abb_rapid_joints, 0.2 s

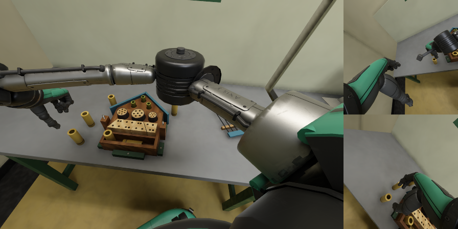R joints 90 -3 -87 74 47 -92 90, 529 130 160, -1 1 -100, 97 -24 -1, 52, tips 15 13 124, 24 80 125, 7 80 125, -10 41 66, -22 39 60. L joints 108 85 -62 117 94 -91 24, 410 331 396, 0 0 -100, -99 16 0, 96, tips 15 12 123, 21 -106 124, 4 -106 125, -13 -107 122, -28 -104 102. Torso joints 272. Base. Head -28 43. Camera 114 -39 505, 58 -34 -74, -46 -88 4
T_ROB_R: MoveAbsJ [90.2,-3.4,-86.8,74.3,47.5,-92.3,90.3], vmax, fine, tool0;
T_ROB_R: g_MoveTo 51.7;
T_ROB_R: Set_thumb [15.1,13.5,124.1];
T_ROB_R: Set_index [24.3,80.4,125.0];
T_ROB_R: Set_middle [6.9,80.0,125.0];
T_ROB_R: Set_ring [-10.1,40.7,65.8];
T_ROB_R: Set_little [-21.6,38.9,59.5];
T_ROB_L: MoveAbsJ [107.8,84.7,-62.4,117.0,94.4,-91.0,24.5], vmax, fine, tool0;
T_ROB_L: g_MoveTo 96.0;
T_ROB_L: Set_thumb [15.1,12.0,123.1];
T_ROB_L: Set_index [21.1,-105.7,124.2];
T_ROB_L: Set_middle [4.0,-106.2,125.3];
T_ROB_L: Set_ring [-12.5,-106.9,121.5];
T_ROB_L: Set_little [-28.1,-104.4,102.2];
Set_torso [272.5];
Set_base [0.0,0.0,0.0];
Set_head [-27.8,43.0];

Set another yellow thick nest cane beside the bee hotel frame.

T_ROB_R: MoveAbsJ [89.2,-3.9,-87.6,73.6,46.5,-91.4,90.6], vmax, fine, tool0;
T_ROB_R: g_MoveTo 47.0;
T_ROB_R: Set_thumb [15.1,16.5,124.1];
T_ROB_R: Set_index [23.8,78.9,124.9];
T_ROB_R: Set_middle [6.3,79.1,124.9];
T_ROB_R: Set_ring [-10.1,40.7,65.5];
T_ROB_R: Set_little [-21.0,39.0,58.9];
Set_base [0.0,-0.1,0.0];
